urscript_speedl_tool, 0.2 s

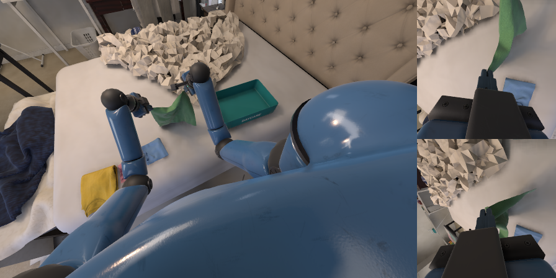R -111 509 571, -35 78 52, 51 63 -59, 2. L -297 541 467, 11 83 55, 46 45 -77, 2. Base. Camera 809, 0 88 47, 100 0 0

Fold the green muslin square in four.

speedl(in_tool([0.024, 0.054, -0.084, 0.05, -0.03, 0.27]), a=5) # right
rq_move(255) # right
speedl(in_tool([0.050, 0.044, -0.094, 0.32, 0.12, -0.22]), a=5) # left
rq_move(241) # left
set_base([0.000, 0.000, 0.00])
